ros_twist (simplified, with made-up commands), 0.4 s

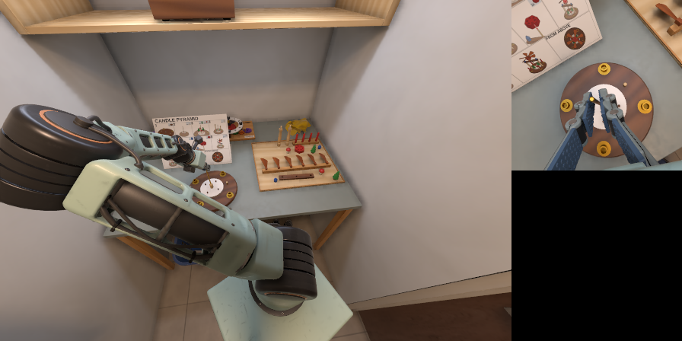R 583 2 192, 37 -34 -87, -67 -75 0, 11. Base. Camera -13 93 789, 56 -35 -74, -53 -85 0

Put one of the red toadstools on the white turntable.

twist: {linear: {x: 0.002, y: -0.002, z: 0.015}, angular: {x: 0.00, y: 0.00, z: 0.00}}
gripper: {position: 0.022}
cmd_vel: {linear: {x: 0.000, y: 0.000}, angular: {z: 0.000}}
